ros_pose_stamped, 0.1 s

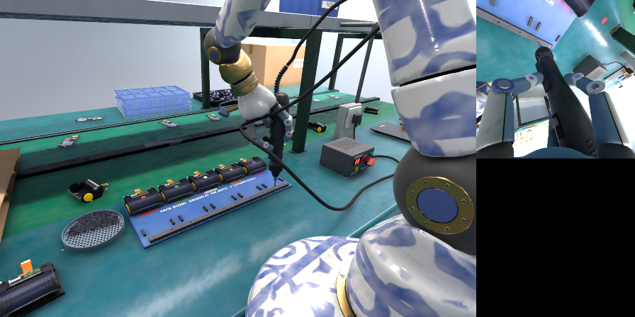R 441 -171 165, -20 -52 -83, 6 -86 51, 36, tips 0 -31 146, 20 12 149, -22 9 149. Base. Camera 41 283 399, 69 -57 -44, -63 -78 3
pose: {position: {x: 0.4412, y: -0.1714, z: 0.1654}, orientation: {x: 0.957, y: 0.003, z: -0.107, w: 0.269}}
gripper: {position: 0.0359}
thumb: {thumb_x: 0.0000, thumb_y: -0.0305, thumb_z: 0.1459}
index: {index_x: 0.0199, index_y: 0.0119, index_z: 0.1488}
middle: {middle_x: -0.0222, middle_y: 0.0094, middle_z: 0.1490}
base: {forward: 0.0000, left: 0.0000, turn_left: 0.000}

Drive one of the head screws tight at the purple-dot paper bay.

pose: {position: {x: 0.4548, y: -0.1721, z: 0.1857}, orientation: {x: 0.958, y: 0.004, z: -0.109, w: 0.266}}
gripper: {position: 0.0213}
thumb: {thumb_x: 0.0000, thumb_y: -0.0220, thumb_z: 0.1436}
index: {index_x: 0.0017, index_y: 0.0005, index_z: 0.1397}
middle: {middle_x: -0.0024, middle_y: 0.0018, middle_z: 0.1399}
base: {forward: 0.0001, left: 0.0000, turn_left: 0.000}
